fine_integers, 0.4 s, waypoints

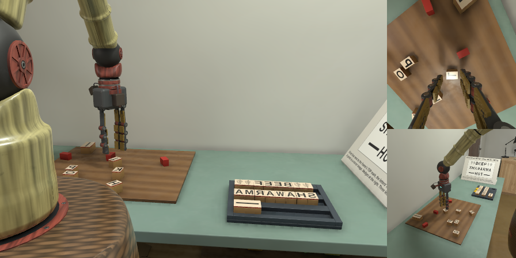R 648 -95 78, -2 0 -100, 70 -71 -1, 44. Base. Camera -392 -195 386, 96 -14 -25, -14 -99 0
64817,-9499,7752,-29021,-11931,274,4443,0,0,0

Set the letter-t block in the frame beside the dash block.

65373,-9051,7552,-29023,-11890,146,4443,60,34,2
